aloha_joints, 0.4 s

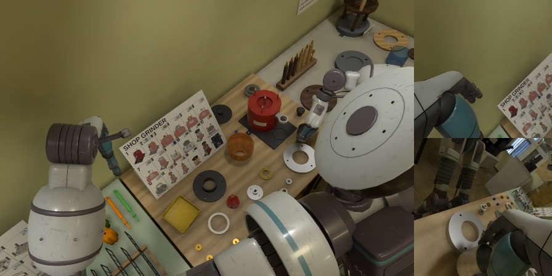R joints 64 74 -56 121 108 -67 -96, 481 -269 93, 20 14 -97, -57 82 0, 53, tips 22 20 153, 33 94 154, 9 93 155. L joints 33 83 33 124 86 -95 30, 518 480 509, 0 0 -100, -100 0 0, 119, tips 21 14 152, 30 -130 154, 6 -130 154. Torso joints 448. Base. Camera -4 361 1208, 51 -18 -85, -45 -89 -9
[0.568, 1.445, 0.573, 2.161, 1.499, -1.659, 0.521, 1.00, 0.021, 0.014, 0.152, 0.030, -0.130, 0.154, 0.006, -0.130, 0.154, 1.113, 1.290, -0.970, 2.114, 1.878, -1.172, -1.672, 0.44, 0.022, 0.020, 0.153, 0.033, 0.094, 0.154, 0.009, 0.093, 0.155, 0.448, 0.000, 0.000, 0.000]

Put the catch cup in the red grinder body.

[0.568, 1.444, 0.573, 2.162, 1.499, -1.659, 0.522, 1.00, 0.021, 0.014, 0.152, 0.030, -0.130, 0.154, 0.006, -0.130, 0.154, 1.130, 1.233, -1.012, 2.159, 1.777, -1.086, -1.504, 0.32, 0.023, 0.033, 0.152, 0.033, 0.087, 0.154, 0.009, 0.087, 0.153, 0.448, 0.000, 0.000, 0.000]
